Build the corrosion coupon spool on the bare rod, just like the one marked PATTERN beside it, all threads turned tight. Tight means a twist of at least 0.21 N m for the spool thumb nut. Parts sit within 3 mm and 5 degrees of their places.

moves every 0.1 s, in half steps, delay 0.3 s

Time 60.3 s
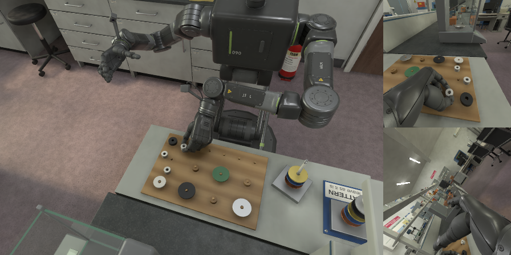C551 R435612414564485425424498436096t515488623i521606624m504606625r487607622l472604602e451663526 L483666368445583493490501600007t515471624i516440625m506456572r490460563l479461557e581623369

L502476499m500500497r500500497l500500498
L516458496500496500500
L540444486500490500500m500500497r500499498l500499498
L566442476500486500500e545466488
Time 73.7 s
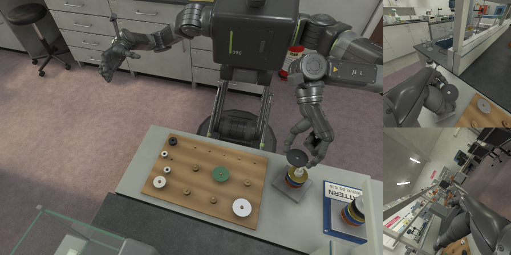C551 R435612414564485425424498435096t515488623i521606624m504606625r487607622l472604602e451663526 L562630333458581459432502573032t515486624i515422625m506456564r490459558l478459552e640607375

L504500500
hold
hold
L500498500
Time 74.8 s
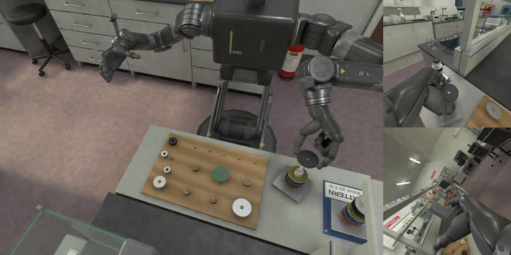C551 R435612414564485425424498436096t515488623i521606624m504606625r487607622l472604602e451663526 L567633334460581458429502571032t515486624i515422625m506456564r490459558l478459552e646609378

hold
hold
L502500499
hold
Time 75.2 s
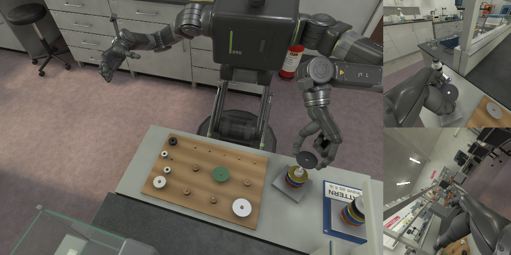C551 R435612414564485425424498436096t515488623i521606624m504606625r487607622l472604602e451663526 L567634333460581458430502571032t515486624i515422625m506456564r490459558l478459552e645609378

L503500501
L501500502
L501502502
L500506500
hold
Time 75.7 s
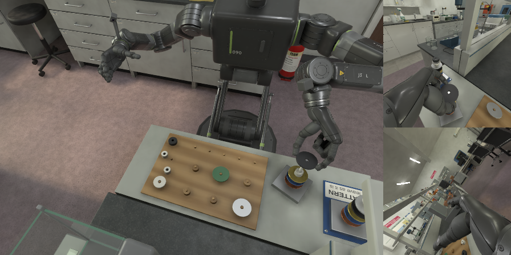C551 R435612414564485425424498436096t515488623i521606624m504606625r487607622l472604602e451663526 L567634333460581458429502571032t515486624i515422625m506456564r490459558l478459552e646609378

L502502499
hold
L503498501
hold
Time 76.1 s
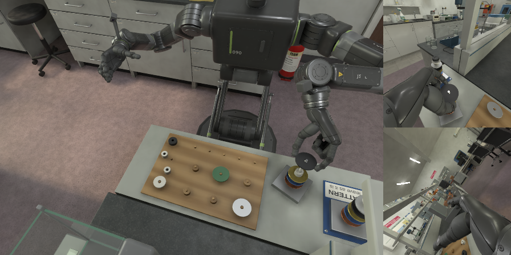C551 R435612414564485425424498436096t515488623i521606624m504606625r487607622l472604602e451663526 L567635333460581458430502571032t515486624i515422625m506456564r490459558l478459552e646610378

L501500502
L500510500
L500524500
L502542499
L503554501e508518503
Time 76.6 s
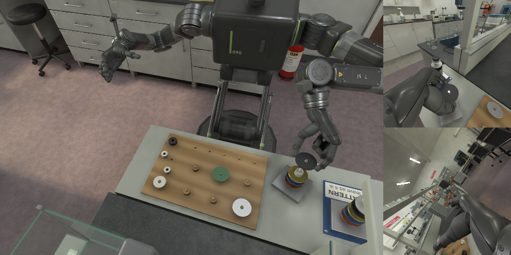C551 R435612414564485425424498436096t515488623i521606624m504606625r487607622l472604602e451663526 L567635333460581458429502571032t515486624i515422625m506456564r490459558l478459552e646610378

L503548501
L501534502t501494500i501506500r500499499
L500518500t500498500i500502500r500499500
L500508500t500501500i500499500r500501500
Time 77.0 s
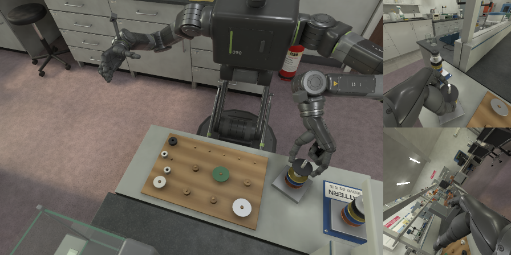C551 R435612414564485425424498436096t515488623i521606624m504606625r487607622l472604602e451663526 L567645333460581458430502571032t514486624i515422625m506456564r490459558l478459552e646613378

Lt500501500i500499500r500501500
Lt500502500i500498500
Lt500503500i500498500
Lt500505500i500495500m500500502r500500501l500500501
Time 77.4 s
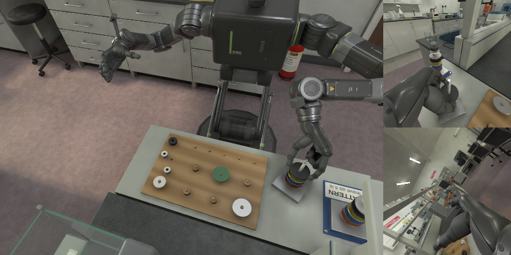C551 R435612414564485425424498436096t515488623i521606624m504606625r487607622l472604602e451663526 L567648333460581458429502571034t514487624i515421626m506456564r490459558l478459552e646615378

Lt500503500m500501505r500501504
Lm500500506l501503503
L502500499t501500500m500500506l501502505
Lm500500505r500500502
L500502500r500500502
Lm500500502r500500502l500500502
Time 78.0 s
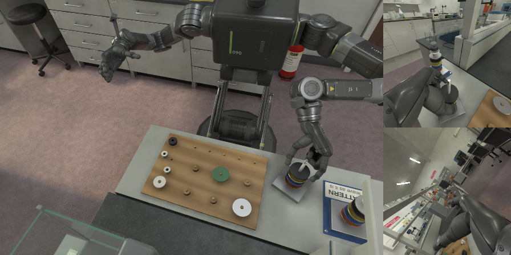C551 R435612414564485425424498436096t515488623i521606624m504606625r487607622l472604602e451663526 L567648333460581458429502571040t514491624i515416626m506456569r490460561l478460554e646615378

Lr500500502
Lr500500502
Lr500500502
L503490501t500495500i501505500
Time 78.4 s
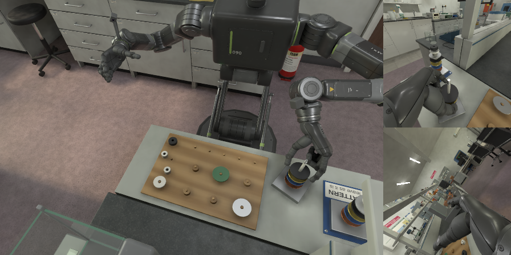C551 R435612414564485425424498436096t515488623i521606624m504606625r487607622l472604602e451663526 L567649333460581458430502571040t515491624i515415626m506456574r490460563l479461558e646616378

L503476501t500489500i501511500
L502450499t500489500i500512500
L500424500t500499500i500501500
L484420502501504497500t500496499i500505499m500500499r500500499
L455438507500510500500t500501500i500503500m500500501r500499500l500500501e464466480
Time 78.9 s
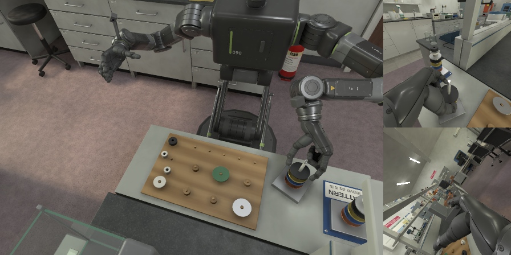C551 R435612414564485425424498436096t515488623i521606624m504606625r487607622l472604602e451663526 L567647333460581458429502571033t515486624i515421626m506456574r490460566l478461559e646615378

L429472511500514500500t500497500m500500501r500500501e450478473
L413506514500516500500t500497500r500500501e438496469
L404526513500518500500t500496499i500504499m500500499r500500499l501500499e429508468
L400532514500520500500t500499500i500501500m499500500r500500499l501500500e426514472
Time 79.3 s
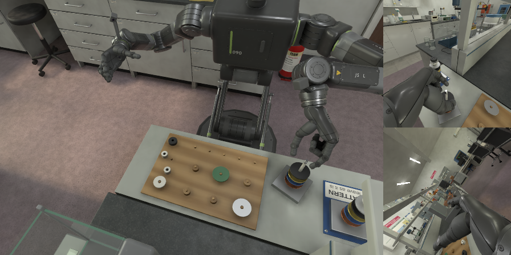C551 R436612414564485425424498436096t515488623i521606624m504606625r487607622l472604602e451663526 L563633334459581459432502573024t515481624i515428625m506456574r490460565l478461559e642609376

L400532514500520500500t500499500i500503499m500500499e428516475
L403532516500520500500t500495500i500506499m500500498r500500498l500499498e427516480
L403532516500520500500t500500501i499500500m500500501r500500501l500499500e429516484
L403532516499520503500t500500501i500497501m500500501r500500501e428516488
